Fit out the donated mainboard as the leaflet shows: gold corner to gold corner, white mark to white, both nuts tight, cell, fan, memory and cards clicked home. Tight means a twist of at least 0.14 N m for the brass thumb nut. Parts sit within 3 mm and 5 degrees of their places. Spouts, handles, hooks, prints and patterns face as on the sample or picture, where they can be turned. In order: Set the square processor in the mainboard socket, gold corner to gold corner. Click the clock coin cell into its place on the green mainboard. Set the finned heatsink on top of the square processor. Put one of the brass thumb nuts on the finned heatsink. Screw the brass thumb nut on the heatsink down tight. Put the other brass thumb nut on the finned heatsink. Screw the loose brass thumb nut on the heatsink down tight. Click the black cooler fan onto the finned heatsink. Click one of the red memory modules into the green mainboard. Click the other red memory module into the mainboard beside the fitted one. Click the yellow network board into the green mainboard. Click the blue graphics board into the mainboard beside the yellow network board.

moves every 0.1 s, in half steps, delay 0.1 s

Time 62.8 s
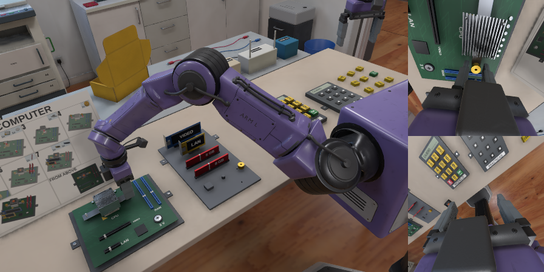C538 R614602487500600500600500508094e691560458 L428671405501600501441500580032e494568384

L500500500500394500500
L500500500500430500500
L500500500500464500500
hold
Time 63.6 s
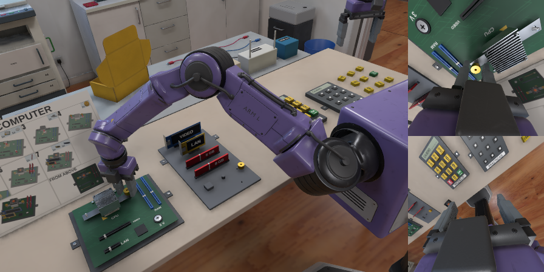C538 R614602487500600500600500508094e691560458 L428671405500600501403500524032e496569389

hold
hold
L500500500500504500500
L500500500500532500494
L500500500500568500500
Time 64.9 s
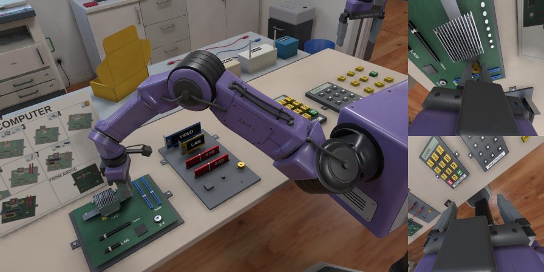C538 R614602487500600500600500508094e691560458 L428671405501600500495500600021e491567378

L502500499502632499500
L502500499502632499500
L502500499502630499500
L501500498502630499500
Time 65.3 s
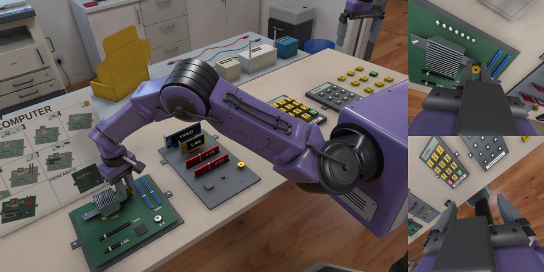C538 R614602487500600500600500508094e691560458 L428671405500600500574500568021e488568371

L501500498502630499500e479520443
L501500498502630499500
L501498498502630499500
L501498498502630499500
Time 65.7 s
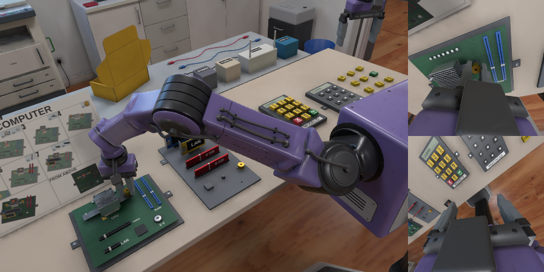C538 R614602487500600500600500508094e691561458 L428671405500600500600500497021e485571362

L499498498500630500500
L499498498500630500500
L499498498500630500500
L499498498500630500500e486536460
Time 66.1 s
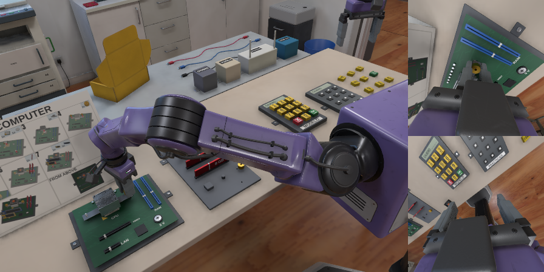C538 R614602487500600500600500508094e691561458 L429671405500600500569500428021e482575355

L499498498500622500500
L499498498500606500500
L499498498500570500500
L499498498500536500500
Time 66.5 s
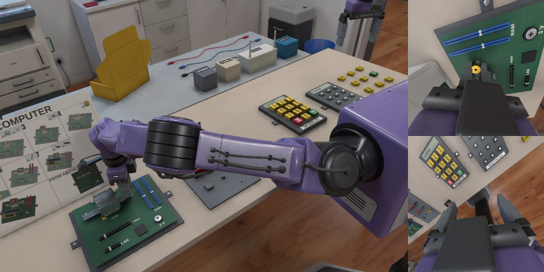C538 R614602487500600500600500508094e691561458 L429671405500600500506500400021e480581349

hold
hold
hold
L499498498500498500511
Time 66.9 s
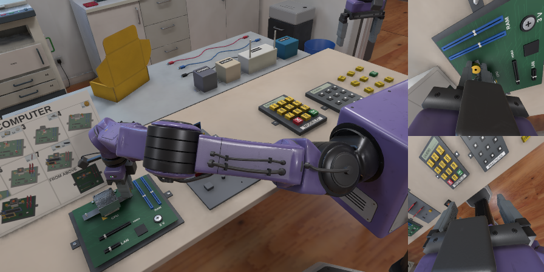C538 R614602487500600500600500508094e691561458 L429671405500600500496500400021e480582348

hold
hold
hold
L501500502500494500500
L500500500500466500500
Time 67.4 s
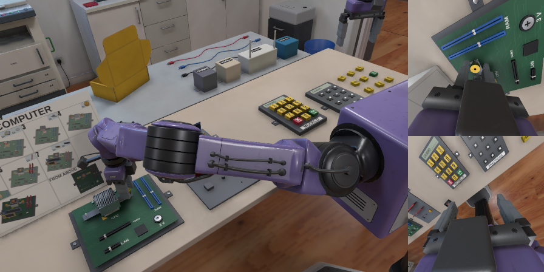C538 R614602487500600500600500508094e691561458 L428671404500600500497500400032e480582348

L500500500500432500500
L500500500500400500500
L501500502500382500500e508472529
L500500500500374500500
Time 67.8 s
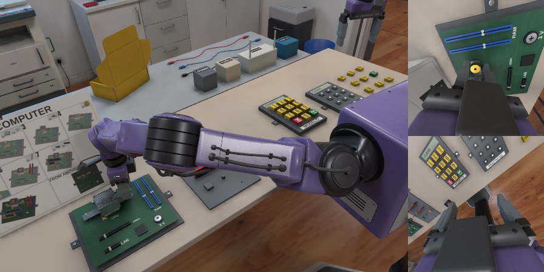C538 R614602487500600500600500508094e691561458 L428671405500600500529500404032e481579350

L502500499499370498500
L501500498499370498500
L500498500499370498500
L500498500498370501500
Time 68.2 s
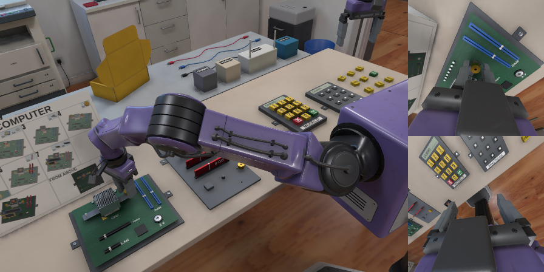C538 R614602487500600500600500508094e691560458 L429671405501600500587499451032e483574356

L500498500498370501500
L500500500498370501500e517482543
L500500500500370500500
L500500500500368500500
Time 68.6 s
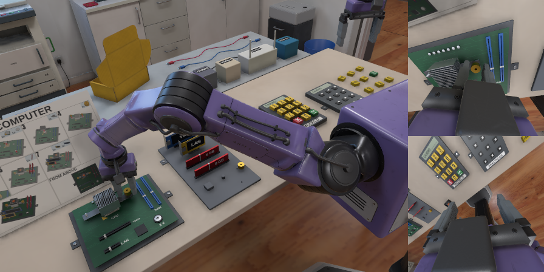C538 R614602487500600500600500508094e691560458 L429671405501600500597499526032e486570365

L500500500499368498500
L500498500500370500500
L500500500500370500500
L500500500500370500500
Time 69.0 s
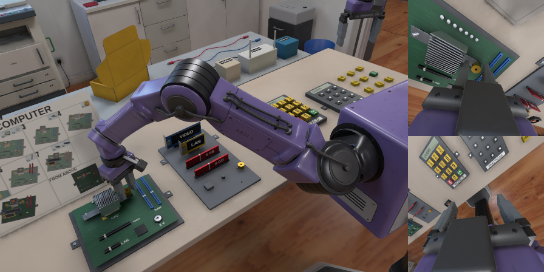C538 R614602487500600500600500508094e691561458 L428671405501600500550499586032e489568372

L500500500499370498500
L500498500500370500500
L500500500500370500500
L500500500500370500500
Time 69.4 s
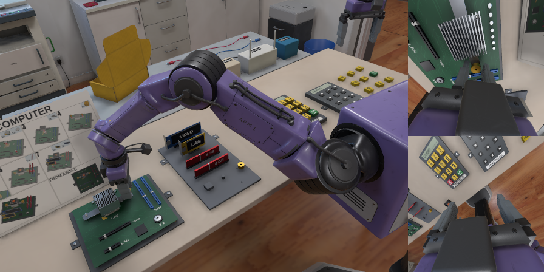C538 R614602487500600500600500508094e691561458 L428671405501600501475500597032e492567380

L500500500499372498500
L500498500499380498500
L500500500498394501500
L500500500498428501500
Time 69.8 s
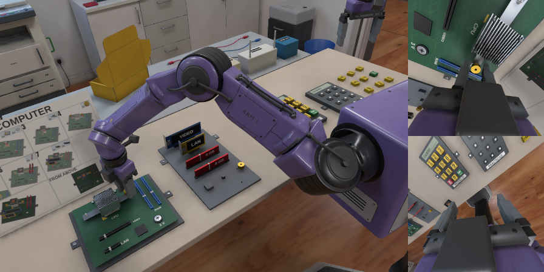C538 R614602487500600500600500508094e691561458 L428671405501600501415500553032e495568387

hold
hold
hold
hold
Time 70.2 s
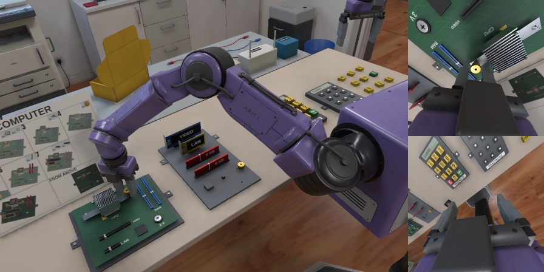C538 R614602487500600500600500508094e691561458 L428671405500600500403500524032e496569390

L500500500500500500484
hold
hold
hold
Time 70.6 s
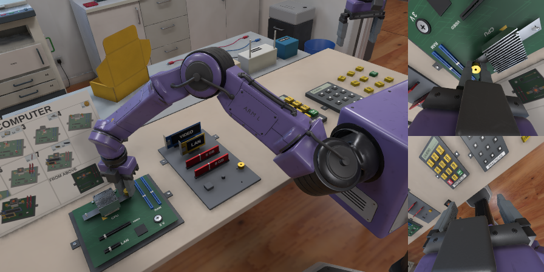C538 R614602487500600500600500508094e691561458 L428671405500600500403500524021e496569390

L500500500500518500493
L500500500502550499504
L500500500502586499500
L500500500502610499500
L500500500502624499500
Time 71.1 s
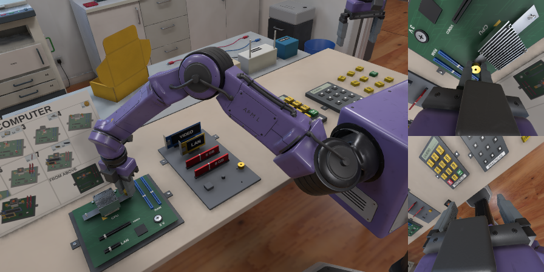C538 R614602487500600500600500508094e691561458 L428671405500600500411500546021e495569388

L500500500502628499500
L500500500502630499500
L502500499502630499500
L502500499502630499500
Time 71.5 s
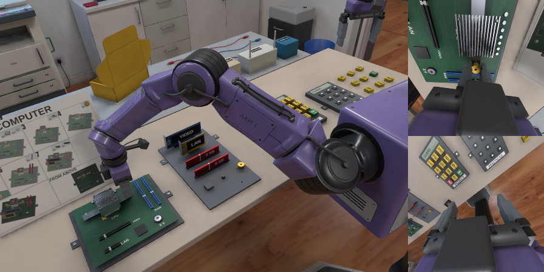C538 R614602487500600500600500508094e691561458 L428671405501600500466500594021e493568381

L502500499502630499500
L502500499502630499500
L502500499502632499500
L502500499502632499500
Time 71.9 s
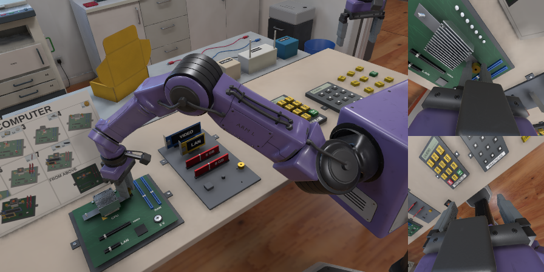C538 R614602487500600500600500508094e691561458 L428671405501600500542500591021e490568374

L502500499502630499500e478514444
L501498498502630499500
L501498498502630499500
L501498498502630499500
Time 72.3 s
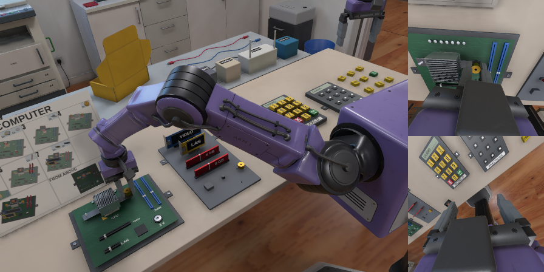C538 R614602487500600500600500508094e691560458 L428671405500600500594500535021e486569365

L501498498502630499500
L499498498500630500500
L499498498500630500500
L499498498500630500500
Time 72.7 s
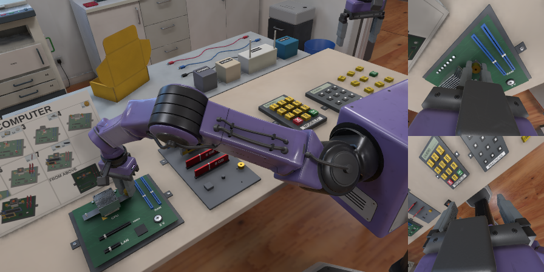C538 R614602487500600500600500508094e691560458 L428671405500600500591500459021e483573357

L499498498500630500500e486538458
L499498498500626500500
L499498498500616500500
L499498498502590499500
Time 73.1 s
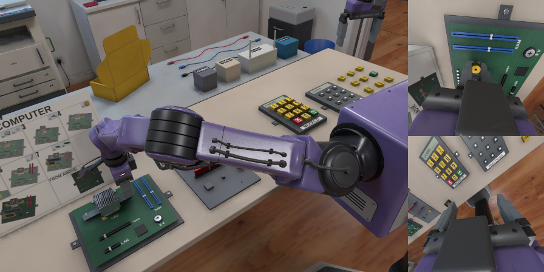C538 R614602487500600500600500508094e691561458 L429671405500600500537500407021e481579351

L499498498502552499500
L499498498500522500500
hold
hold
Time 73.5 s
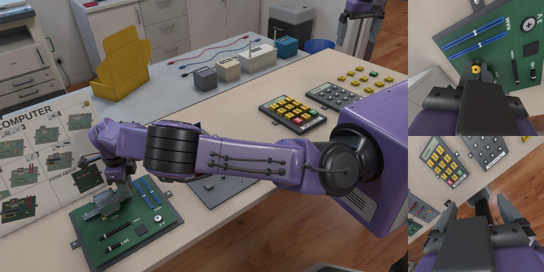C538 R614602487500600500600500508094e691561458 L429671405500600500497500400021e480582348

hold
L499498498500498500511
hold
hold
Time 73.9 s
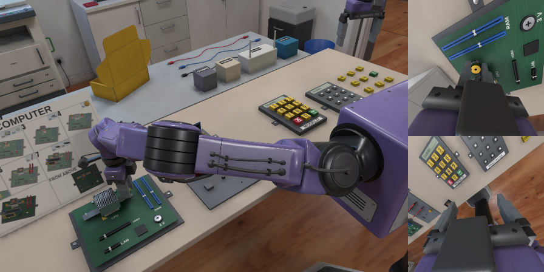C538 R614602487500600500600500508094e691561458 L428671405500600500496500400032e480582348

hold
L501500502500482500500
L501500502500450500500
L500500500500414500500
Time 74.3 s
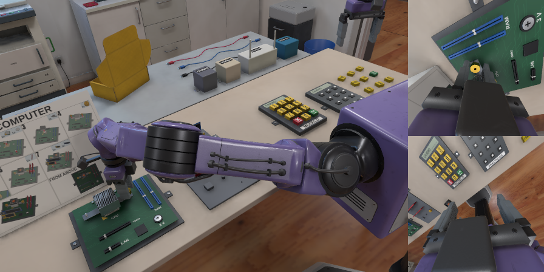C538 R614602487500600500600500508094e691561458 L428671404500600500499500400032e480582348

L500500500500390500500
L502500499500376500500e509470531
L502500499500372500500
L500500500499370498500
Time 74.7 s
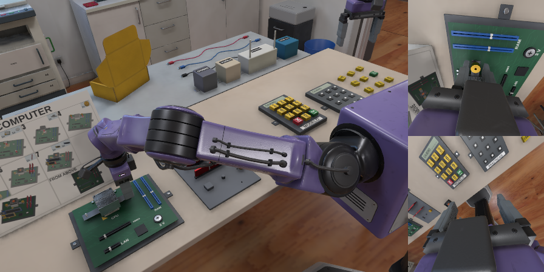C538 R614602487500600500600500508094e691561458 L428671405500600500554500416032e482577352

L500498500499370498500
L500498500499368498500
L500498500498370501500
L500500500498370501500e517480543
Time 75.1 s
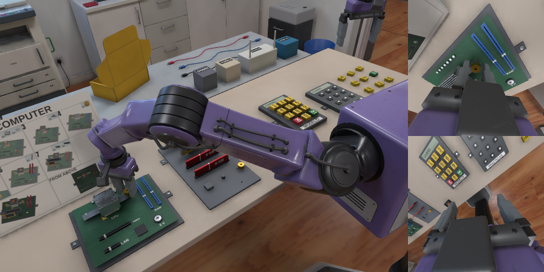C538 R614602487500600500600500508094e691560458 L428671405501600500595499468032e484572359

L500500500498370501500
L500500500500370500500
L500500500500370500500
L500498500500370500500
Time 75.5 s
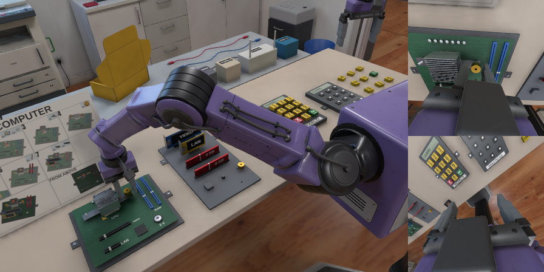C538 R614602487500600500600500508094e691561458 L428671405500600500585500553032e487569367

L501498502500370500500
L501498502499370498500
L500500500499370498500
L500500500500370500500
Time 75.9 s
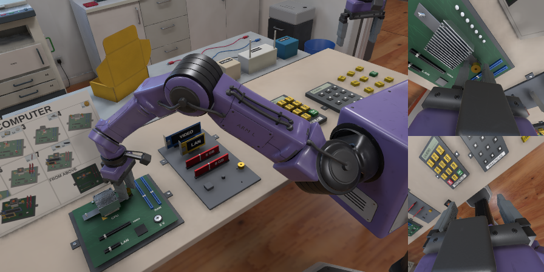C538 R614602487500600500600500508094e691561458 L429671405500600500524500597032e490567375

L500500500500370500500
L500500500500370500500
L500500500500370500500
L500500500500374500500
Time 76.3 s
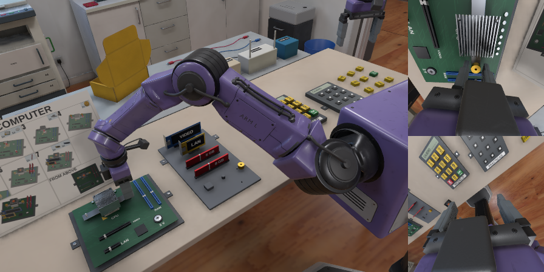C538 R614602487500600500600500508094e691561458 L428671405501600501449500586032e493568383

L500500500500384500500
L500500500500410500500
L500500500500448500500
L500498500500478500500
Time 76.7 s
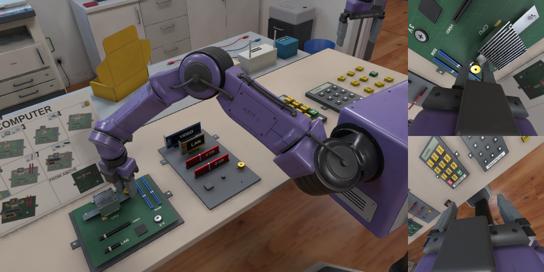C538 R614602487500600500600500508094e691561458 L428671405500600501408500539032e496569389

hold
hold
hold
L500500500500500500484
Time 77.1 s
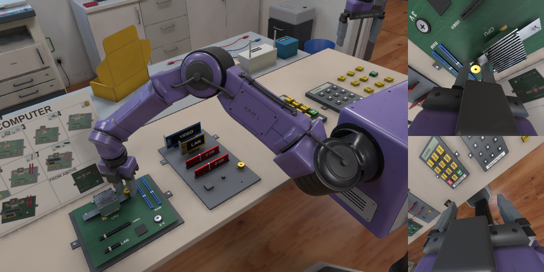C538 R614602487500600500600500508094e691561458 L428671405500600501403500524032e496569390

hold
hold
hold
L500500500500520500493
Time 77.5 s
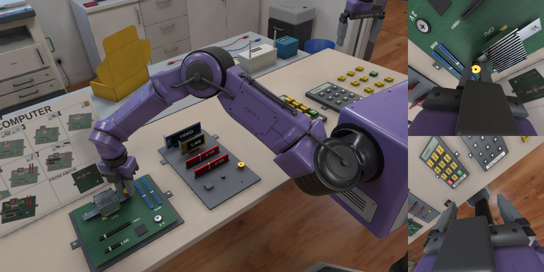C538 R614602487500600500600500508094e691561458 L428671405500600501403500524021e496569390

L500500500500552500504
L500500500500586500500
L500500500500610500500
L500500500500622500500
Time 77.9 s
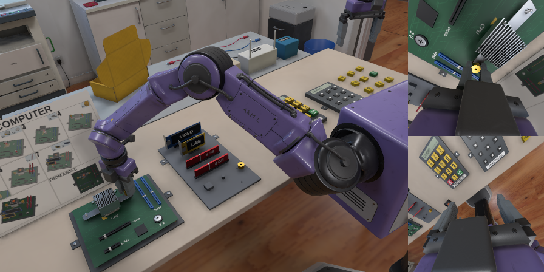C538 R614602487500600500600500508094e691561458 L428671405500600501416500554021e496568388

L500500500500628500500
L500500500502630499500
L500500500502630499500
L500500500502630499500
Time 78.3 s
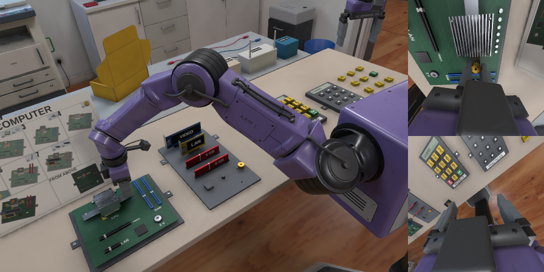C538 R614602487500600500600500508094e691561458 L428671405500600500466500594021e493567381

L500500500502630499500
L500500500502632499500
L500500500502632499500
L502500499502630499500e478510446
